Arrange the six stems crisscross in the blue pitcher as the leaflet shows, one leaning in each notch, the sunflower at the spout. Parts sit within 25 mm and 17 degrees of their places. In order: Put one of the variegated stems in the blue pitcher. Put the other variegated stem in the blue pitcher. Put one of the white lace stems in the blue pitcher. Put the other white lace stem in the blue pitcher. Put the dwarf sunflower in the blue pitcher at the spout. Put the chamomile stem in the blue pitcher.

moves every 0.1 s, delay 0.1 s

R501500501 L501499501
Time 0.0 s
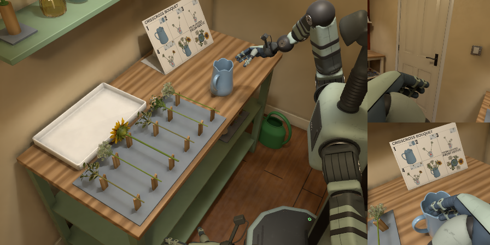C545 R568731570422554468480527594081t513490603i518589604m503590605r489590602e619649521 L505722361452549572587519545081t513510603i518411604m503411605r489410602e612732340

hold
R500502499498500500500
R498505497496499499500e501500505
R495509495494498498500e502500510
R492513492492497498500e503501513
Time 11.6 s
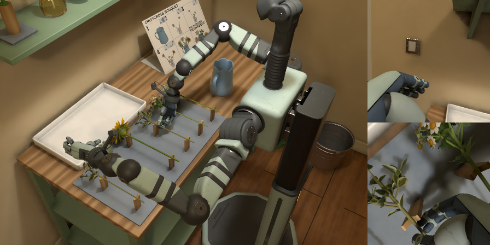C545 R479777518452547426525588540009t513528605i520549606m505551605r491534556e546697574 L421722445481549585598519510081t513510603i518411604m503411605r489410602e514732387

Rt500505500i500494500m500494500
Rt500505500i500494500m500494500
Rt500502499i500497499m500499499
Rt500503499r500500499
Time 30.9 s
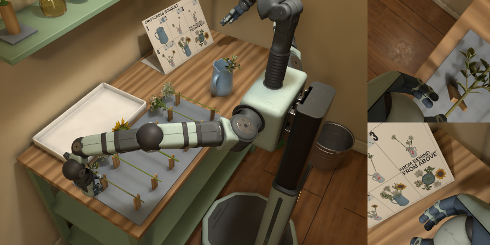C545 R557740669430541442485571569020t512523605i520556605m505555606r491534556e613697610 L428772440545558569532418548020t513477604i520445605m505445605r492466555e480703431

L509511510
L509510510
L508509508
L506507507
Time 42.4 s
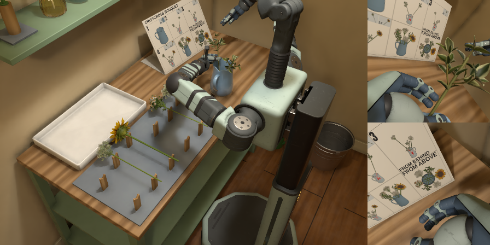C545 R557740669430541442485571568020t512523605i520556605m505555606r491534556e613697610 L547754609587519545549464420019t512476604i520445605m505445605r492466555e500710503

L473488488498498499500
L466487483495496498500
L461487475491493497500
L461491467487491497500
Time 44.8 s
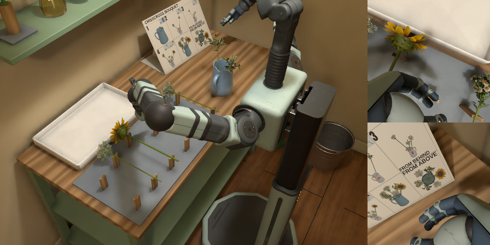C545 R557740669430541442485571568020t512523605i520556605m505555606r491534556e613697610 L469755516552554566555419523019t512476604i520445605m505445605r492466555e488682432

L472506454495493496500
L471507454496494496500e500508489
L472508454496494496500
L472510453496494496500
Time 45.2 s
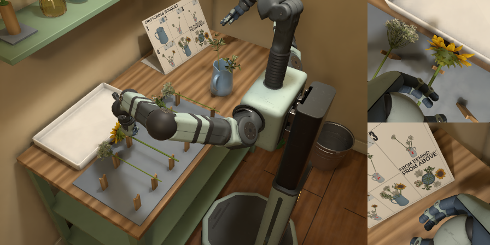C545 R557740669430541442485571568020t512523605i520556605m505555606r491534556e613697610 L457758497548556567547419534019t512476604i520445605m505445605r492466555e490684425

L473510454497495497500
L474512454497495497500
L475514455497495496500
L477516459497496496500
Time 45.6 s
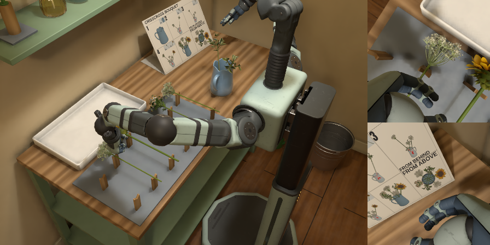C545 R557740669430541442485571569020t512523605i520556605m505555606r491534556e613697610 L445762478546557568539418542019t512476604i520445605m505445605r492466555e489687423

L485518472497496497500
L493517486497497498500
L499511494498498498500
hold
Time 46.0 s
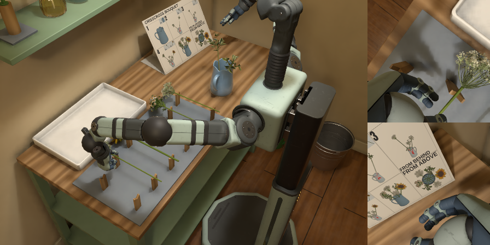C545 R557740669430541442485571569020t512523605i520556605m505555606r491534556e613697610 L438770466545557569532418547019t512476604i520445605m505445605r492466555e486691426

hold
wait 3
L501499500
hold
hold
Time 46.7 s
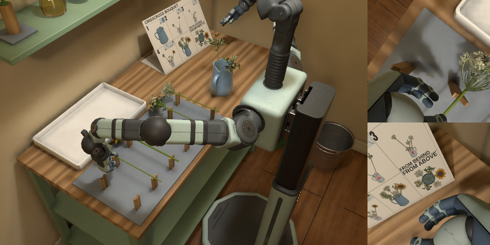C545 R557740669430541442485571569020t512523605i520556605m505555606r491534556e613697610 L438771466545557568531418548019t512476604i520445605m505445605r492466555e486691426

hold
L503506504
L505512508
L506514510500499501500
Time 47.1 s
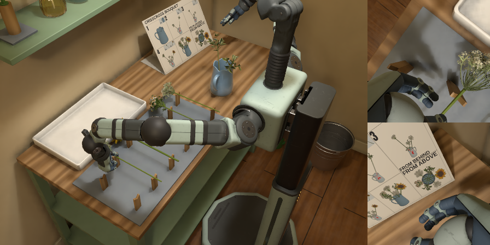C545 R557740669430541442485571569020t512523605i520556605m505555606r491534556e613697610 L439772467545557568531418548019t512476604i520445605m505445605r492466555e486691426

L505511509
L506508508
L506506506
L504503503
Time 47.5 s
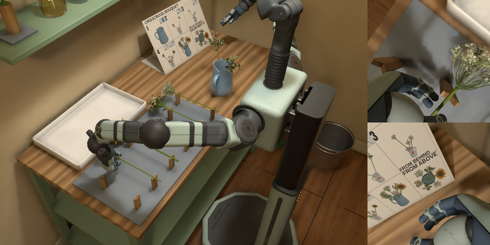C545 R557740669430541442485571569020t512523605i520556605m505555606r491534556e613697610 L441777471544558569532418548019t512476604i520445605m505445605r492466555e485693426

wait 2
Lt500499500m500502500
Lt500495500i500504500m500505500
hold
Lt500496500m500505500
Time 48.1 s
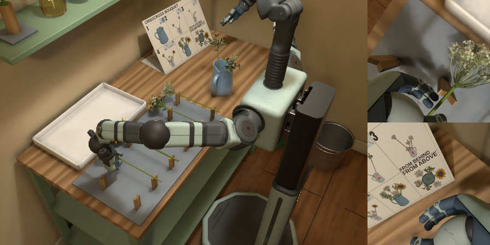C545 R557740669430541442485571569020t512523605i520556605m505555606r491534556e613697610 L441777472544558569532418548017t512475604i520446605m505446605r492466555e485694425

Lt500496500i500504500m500505500
Lt500496500i500504500m500505500
Lt500496500i500504500m500505500
Lt500496500i500504500m500505500
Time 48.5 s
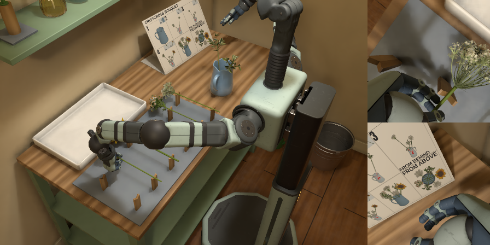C545 R557740669430541442485571569020t512523605i520556605m505555606r491534556e613697610 L441777472544558569532418548006t513470604i520451605m505452605r492466555e485694425

Lt500501500i500504500m500500499
Li500504500m500500499
Lt500497499i499502500m500502499
L501500500t500495499i499499500m500503500r500500499
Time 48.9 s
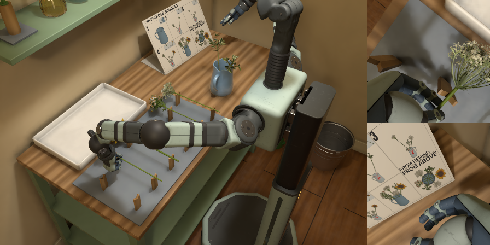C545 R557740669430541442485571569020t512523605i520556605m505555606r491534556e613697610 L441777472544558569532418548003t513470605i521455605m506454605r492466555e485694425

hold
hold
hold
L501492499r500500499
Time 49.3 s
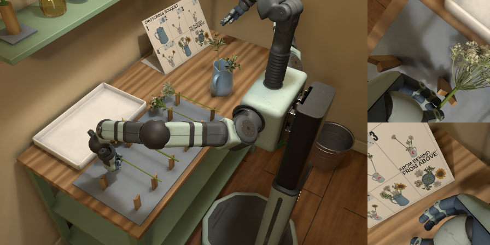C545 R557740669430541442485571569020t512523605i520556605m505555606r491534556e613697610 L441777472544558569532418548002t512469605i520454605m506455606r492466554e485694426

L501482499501500500500
L503469503503501501500
L506461507505502503500
L512456515508503505500
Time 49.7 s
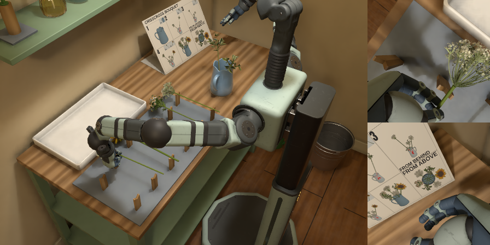C545 R557740669430541442485571569020t512523605i520556605m505555606r491534556e613697610 L441770473544557570532418547002t512469605i520453606m506455606r492466554e487691424

L518456523509503506500
L523461531509502506500
L525466536508502507500
L526471539508502507500
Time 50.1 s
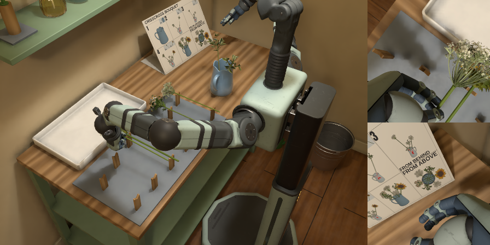C545 R557740669430541442485571569020t512523605i520556605m505555606r491534556e613697610 L448753482542552574541416536002t513469605i520453606m506455606r492466553e493685417

L527474540508502507500
L529476542509503506500
L529477542510503507500
L529480542510503507500
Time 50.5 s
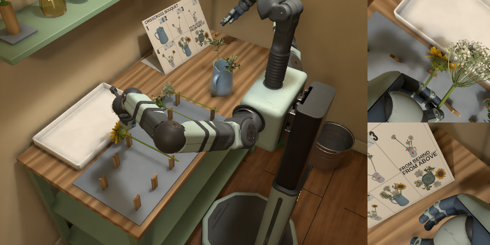C545 R557740669430541442485571569020t512523605i520556605m505555606r491534556e613697610 L459741499539548579550417525002t513469605i520453606m506455606r492466553e496684414

L530481542510503507500e496498508
L530482542510503507500
L530482543511503507500
L530482543511503507500
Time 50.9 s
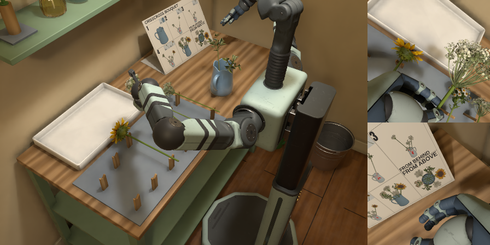C545 R557740669430541442485571569020t512523605i520556605m505555606r491534556e613697610 L471733517538540583560421511002t513469605i520453606m506455606r492466553e495682416

L530482543512504507500
L529483542512504506500
L529483542512505506500
L530483543512505506500
